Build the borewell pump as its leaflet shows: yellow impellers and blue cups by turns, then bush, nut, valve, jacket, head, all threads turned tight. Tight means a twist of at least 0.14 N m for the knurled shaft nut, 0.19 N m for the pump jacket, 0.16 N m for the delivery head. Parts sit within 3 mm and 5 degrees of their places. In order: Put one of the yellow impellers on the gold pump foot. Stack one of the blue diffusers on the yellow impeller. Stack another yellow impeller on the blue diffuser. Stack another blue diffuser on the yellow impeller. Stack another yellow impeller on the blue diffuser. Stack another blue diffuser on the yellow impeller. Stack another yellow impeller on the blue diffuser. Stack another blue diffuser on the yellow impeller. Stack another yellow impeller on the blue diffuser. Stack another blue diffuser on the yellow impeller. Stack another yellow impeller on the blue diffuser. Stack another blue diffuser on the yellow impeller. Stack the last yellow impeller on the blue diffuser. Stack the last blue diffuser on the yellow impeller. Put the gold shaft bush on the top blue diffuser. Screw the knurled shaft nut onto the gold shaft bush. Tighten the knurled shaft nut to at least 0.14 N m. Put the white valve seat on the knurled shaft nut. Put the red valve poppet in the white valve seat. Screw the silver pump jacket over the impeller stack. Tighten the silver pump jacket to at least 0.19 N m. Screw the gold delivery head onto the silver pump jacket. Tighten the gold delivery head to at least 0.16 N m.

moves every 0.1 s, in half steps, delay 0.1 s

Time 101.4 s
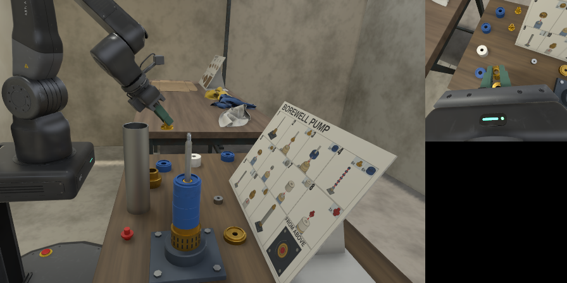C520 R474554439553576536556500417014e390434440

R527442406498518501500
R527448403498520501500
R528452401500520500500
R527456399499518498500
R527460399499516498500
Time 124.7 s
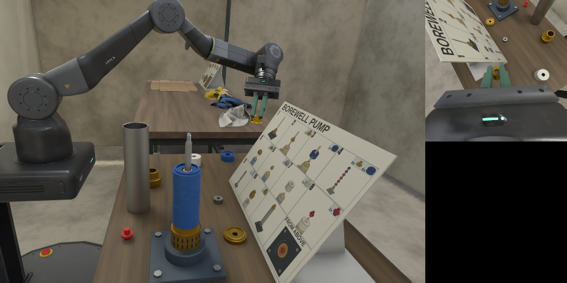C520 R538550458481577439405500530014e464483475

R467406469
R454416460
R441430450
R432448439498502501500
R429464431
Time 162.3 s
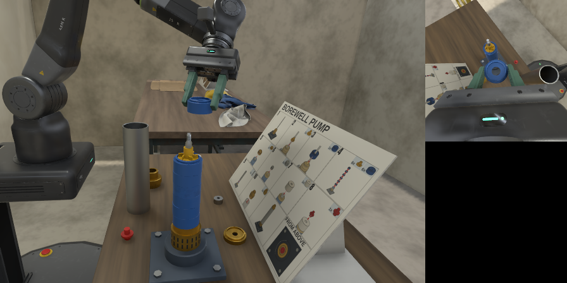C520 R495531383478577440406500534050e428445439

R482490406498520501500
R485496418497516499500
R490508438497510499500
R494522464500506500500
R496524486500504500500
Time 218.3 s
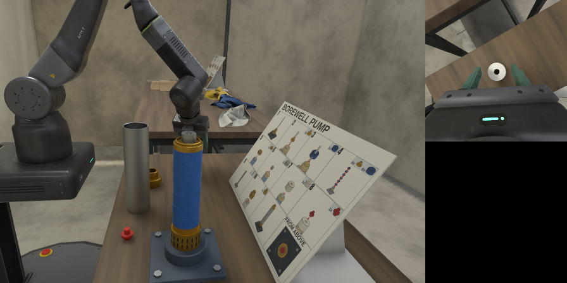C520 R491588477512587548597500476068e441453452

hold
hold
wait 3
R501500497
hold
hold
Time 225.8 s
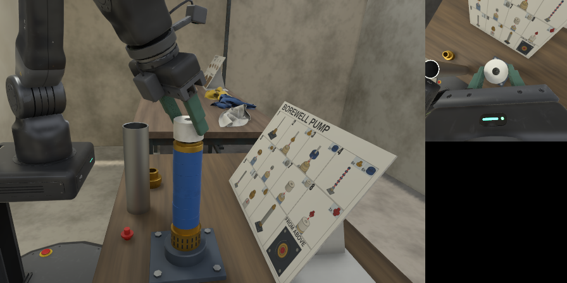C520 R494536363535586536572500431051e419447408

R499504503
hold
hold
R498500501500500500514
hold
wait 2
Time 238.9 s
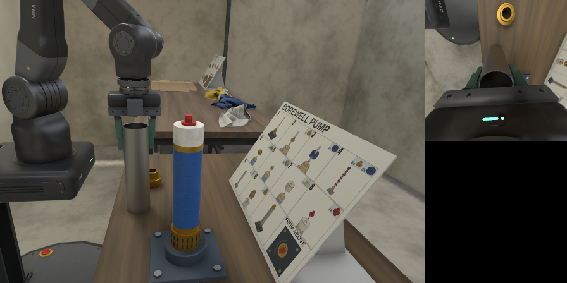C520 R459562403500600500596500527059e404437435

R499432498499488498500
R498402497499478498500
R498390489499472498500
R500390477499468498500
R501396467499464498500
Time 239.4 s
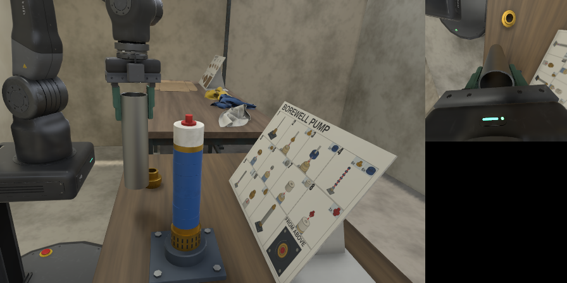C520 R459541401500600500590500544059e391435439

R501400460499464498500
R499404453499464498500
R500408451499462498500
R503414451500462500500
R506418449500464500500
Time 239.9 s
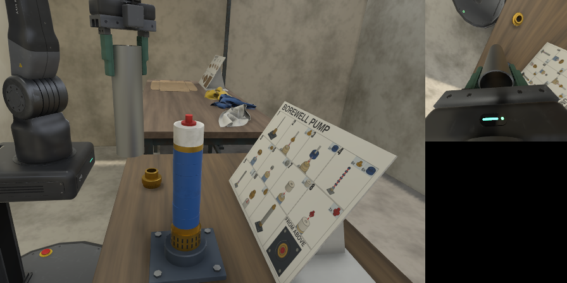C520 R459516389500600501569500572059e385434440

R510418447499464498500
R512418448499464498500
R521420450499464498500
R532422450499464498500
R547428450497462499500
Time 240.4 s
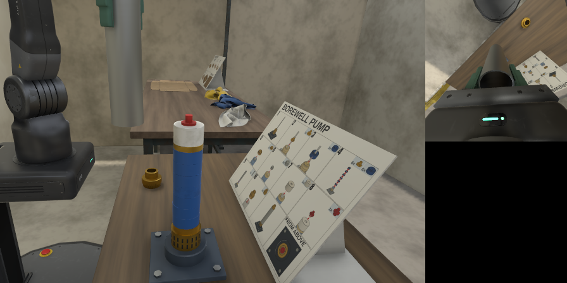C520 R463495375500600501541499591059e392435435

R563436454497462499500
R580448462499464498500
R592462470499466498500
R590482478499470498500
R576506486499476498500
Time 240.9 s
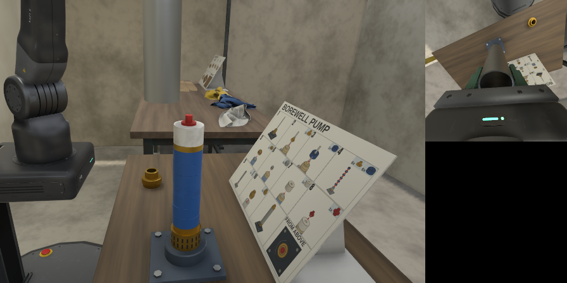C520 R484482363499600501508499600059e412441423

R548524494499486498500
R518534498499494498500
R499526503
R495510503
hold
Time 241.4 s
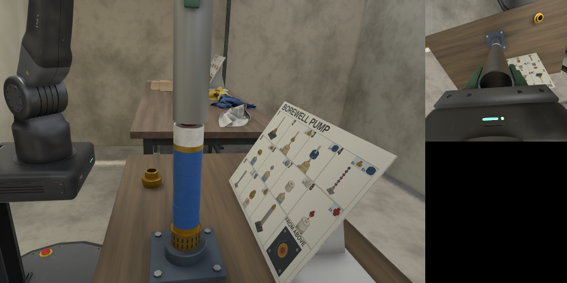C520 R493490362500600500498500600059e421445420

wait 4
R495492503
hold
hold
hold
R497498502
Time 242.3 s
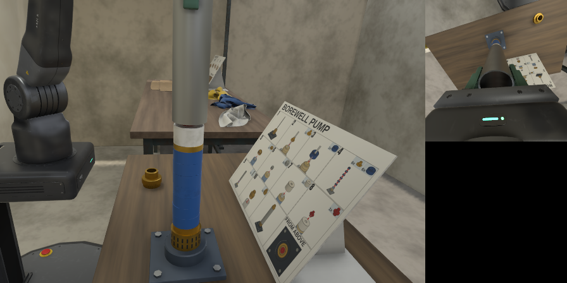C520 R493490362500600500498500600059e421445420

R497506502
R497508502
R497506502
R497500502
hold
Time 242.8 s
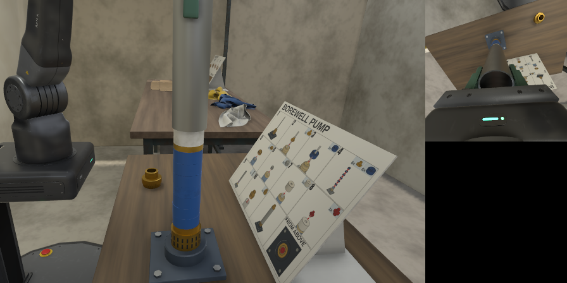C520 R493493362500600500498500600059e421445420

hold
R497522502
R498554501
R498574501
R497580502
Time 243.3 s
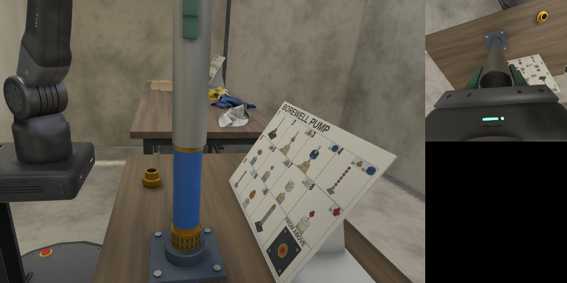C520 R493502362500600500498500600059e420444420

R497588502
R497590502
R497588502
R495584503
R497576502
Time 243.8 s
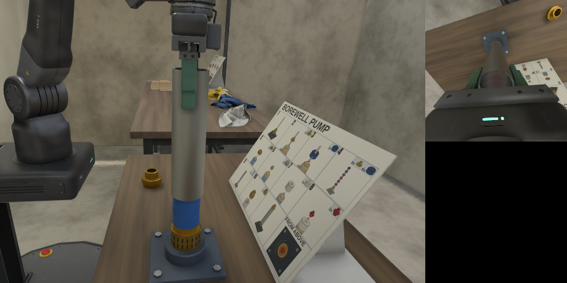C520 R493528362501600500498500600059e422445419

R497562502
R497540502
R497520502
R497506502
R497504502
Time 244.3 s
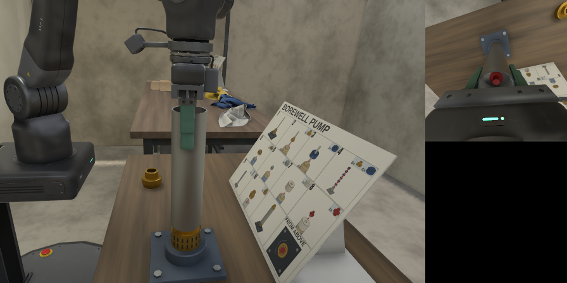C520 R493542362501600500498500600059e426448417

hold
hold
R497498502501542502500
R497498502501584502500
R497498502501600502500
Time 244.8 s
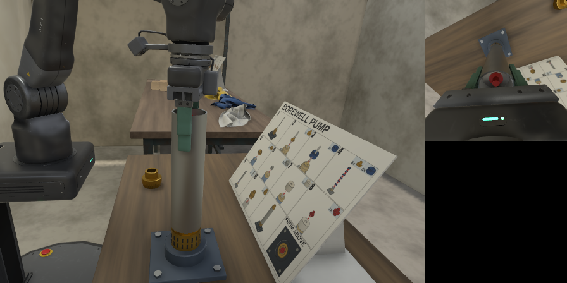C520 R493543362500600500520500598059e427448417

R497498502501602502500
R498498501501602502500
R497498499500602500500
R496498500500602500500
R496498500500602500500
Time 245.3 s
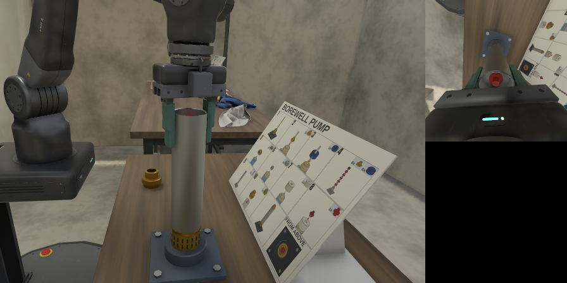C520 R493543362500600500591500541059e427448417

R496496500500602500500
R496496500500602500500
R496496500500602500500
R496496500500602500500
R496496500500602500500
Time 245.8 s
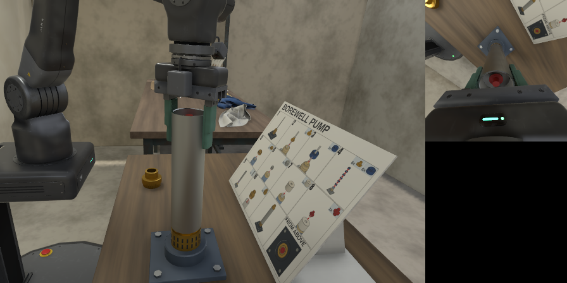C520 R493543362500600500586500449059e427448417

R496496500500600500500
R496496500500600500500
R496496500500602500500
R494496501500602500500
R494496501500596500500
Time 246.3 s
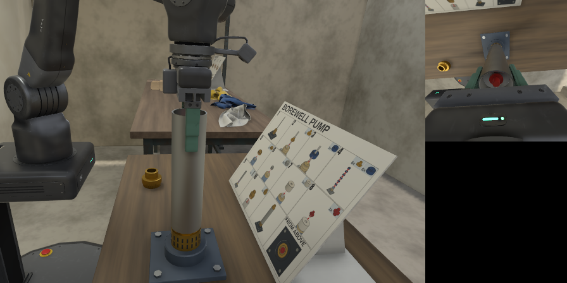C520 R493543362500600500508500400059e427448417

R494496501500560500500
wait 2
R494496501500500500500
hold
R494500501500500500510
R494500501500500500509
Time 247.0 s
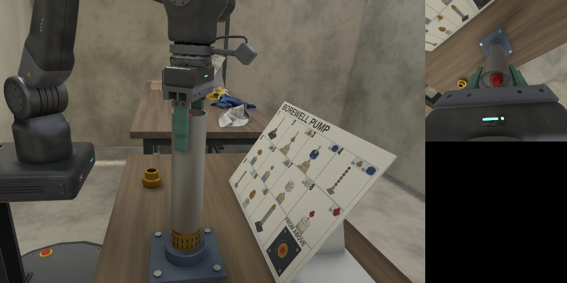C520 R493543362500600500472500404059e427448417

hold
hold
R499500503500490500500
R499500503500454500500
R498498501500414500500
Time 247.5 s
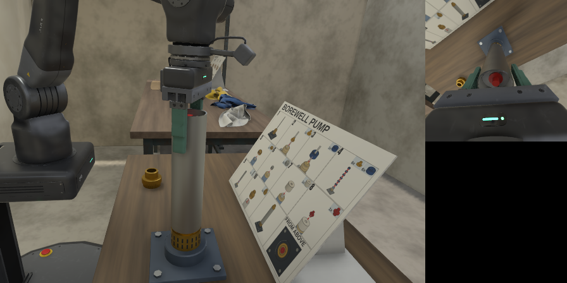C520 R493543362500600500479500402068e427448416

R498498501500394500500
R498498501500390500500
R499498503500390500500
R497498502502392499500
R497498502502392499500
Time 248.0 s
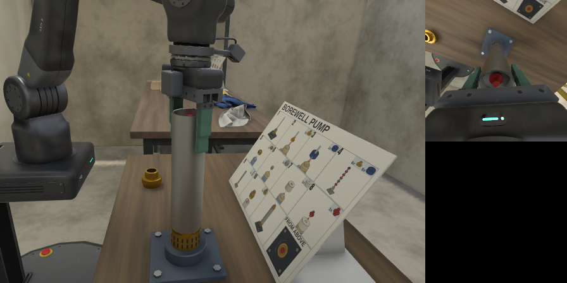C520 R493543362500600500569500428068e427448417

R498498501499390498500
R499498503499390498500
R498498501500392500500
R498498501500392500500
R498498501500390500500
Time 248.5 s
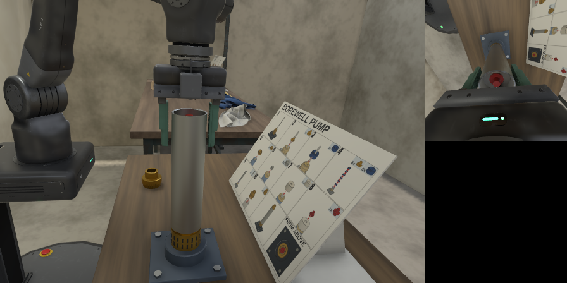C520 R493543362500600500598500521068e427448417

R497498502500390500500
R498498501500390500500
R498498501500392500500
R498498501500392500500
R497498502500390500500
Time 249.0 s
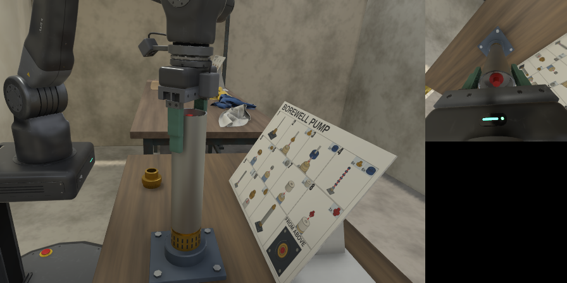C520 R493543362500600500533500594068e427448416

R497498502500390500500
R497498502500392500500
R499498503500392500500
R499500503500390500500
R498500501500390500500
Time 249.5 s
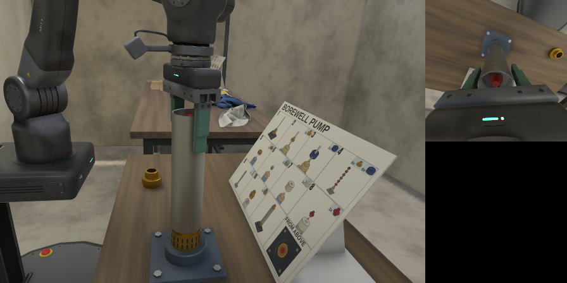C520 R493543362500600500436499577068e427448416

R498498501499390498500
R498498501501392497500
R497498502500392500500
R498498501500398500500
R499498503500436500500
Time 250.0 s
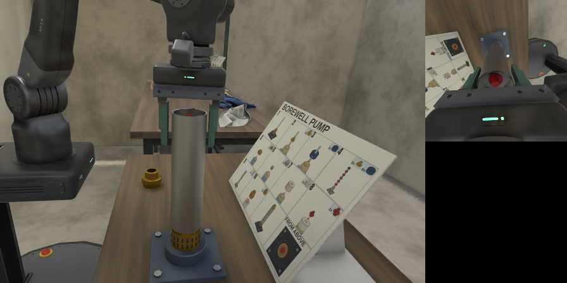C520 R493543362500600500401500486068e427448416

R498498501500476500500
hold
R497498502500502500460
R497498502500502500460
R498498501499500498460
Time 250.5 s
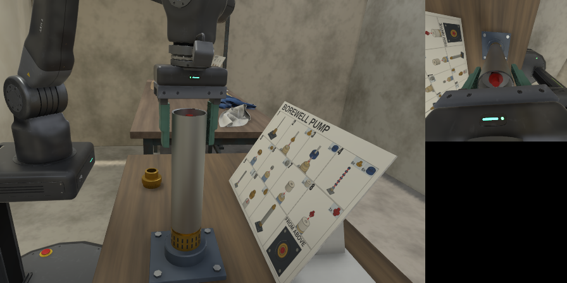C520 R493543362499600500405500468068e427448416

R498498501499500498460
R496498500500500500490
R496498500500500500490
R496498500500500500490
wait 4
R496498500500546500500
R496498500500592500500
R496498500500608500500
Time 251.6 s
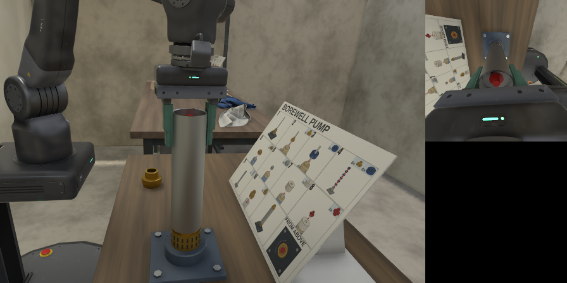C520 R493543362500600500402500480058e427448416

R496498500500610500500
R496498500500610500500
R496498500500610500500
R496498500501612502500
R496498500501612502500
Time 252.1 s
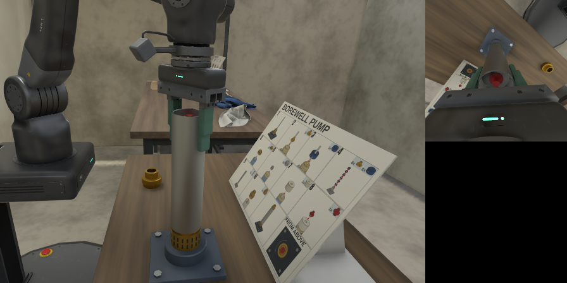C520 R493543362500600500431500572058e427448416

R496498500501610502500
R494498501501610502500
R494498501501610502500
R494498501501610502500
R494498501501610502500
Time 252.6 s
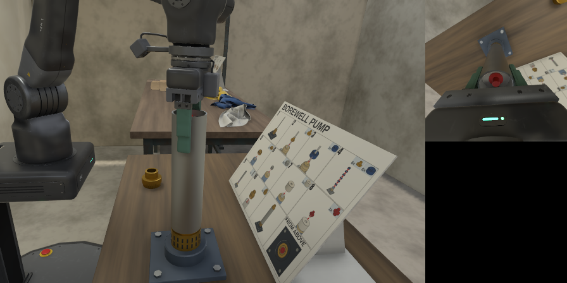C520 R493543362501600500526500597058e427448417

R494498501501612502500
R495498503501612502500
R495498503500610500500
R495498503500610500500
R497498502502610499500
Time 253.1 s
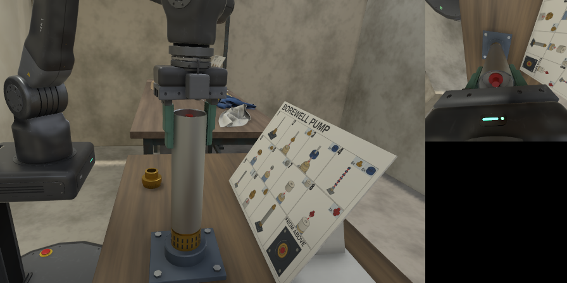C520 R493543362500600500596500528058e427448417

R497498502502610499500
R497498502500610500500
R497498502500610500500
R497498502500610500500
R497498502500612500500
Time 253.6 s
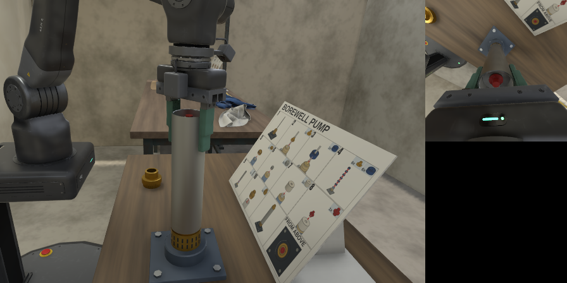C520 R493543362500600500574500433058e427448417

R497498502500612500500
R497498502500610500500
R497498502500600500500
R497498502500562500500
R497498502500524500500
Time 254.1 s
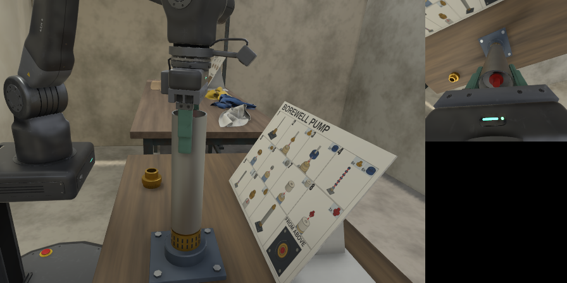C520 R493543362500600500482500402058e427448416

hold
hold
R497498502500498500510
hold
hold
hold
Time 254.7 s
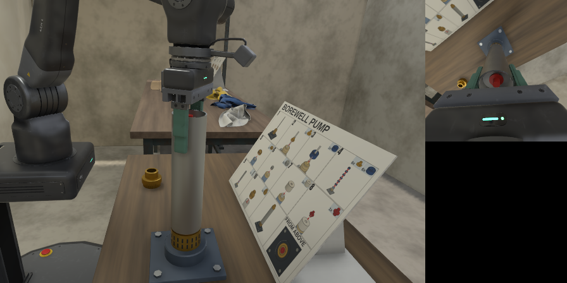C520 R493544362500600500472500404059e427448416

hold
R498498501
R498498501500492500500
R498498501500454500500
R498498501499414498500
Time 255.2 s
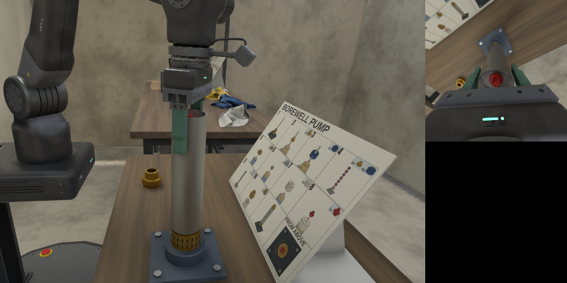C520 R493543362500600500479500402068e427448416

R498498501499394498500
R498498501500390500500
R498498501500390500500
R498498501500392500500
R497498502500392500500
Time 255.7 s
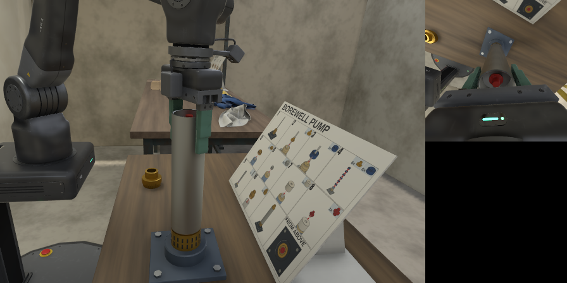C520 R493543362500600500570500428068e427448416

R499498503500390500500
R499498503500390500500
R498498501500390500500
R497498502500390500500
R497498502500392500500
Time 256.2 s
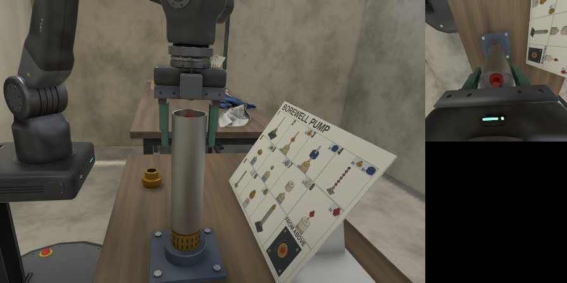C520 R493543362500600500597500522068e427448417

R498498501500392500500
R498498501500390500500
R498500501500390500500
R497500502500392500500
R498498501500392500500
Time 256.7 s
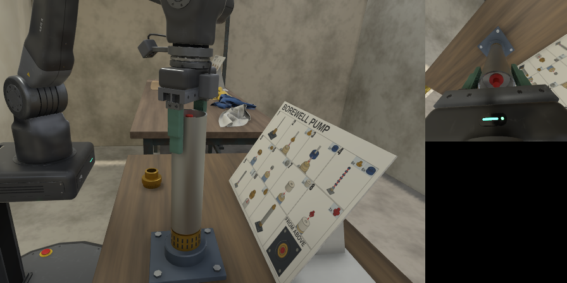C520 R493544362500600500532500595068e427448416

R498498501500390500500
R498498501500390500500
R497498502500390500500
R498498504500390500500
R499498503500392500500
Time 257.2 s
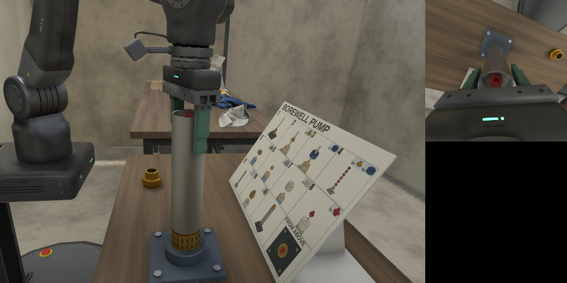C520 R493543362500600500435500576068e427448416

R498498501500392500500
R498498501500390500500
R497498502500390500500
R498498501502398499500
R498498501501436497500
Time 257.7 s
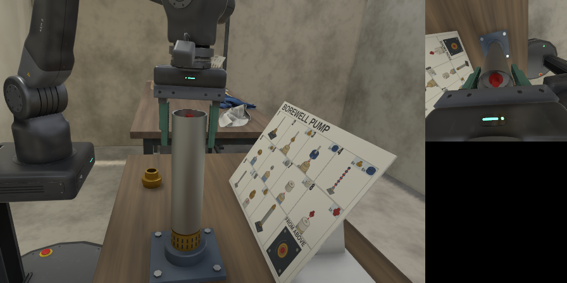C520 R493543362499600500401499485068e427448416

R498500501499478498500
hold
R498498501500500500460
R498498501500500500460
R497498502500500500460
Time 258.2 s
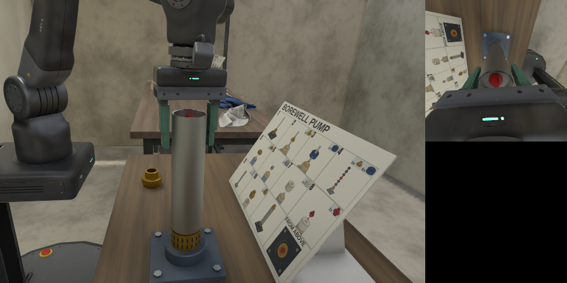C520 R493543362500600500406500467068e427448416

hold
hold
R496498500500500500490
R496498500500500500490
R496498500500500500490
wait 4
R496498500500546500500
R496498500500592500500
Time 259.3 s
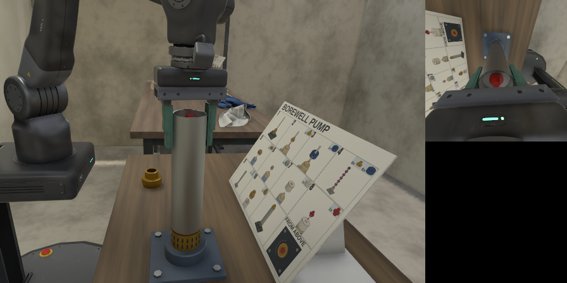C520 R493544362500600500406500467059e427448416

R496498500500608500500
R496498500500610500500
R496498500500610500500
R496498500500610500500
R496498500501612502500
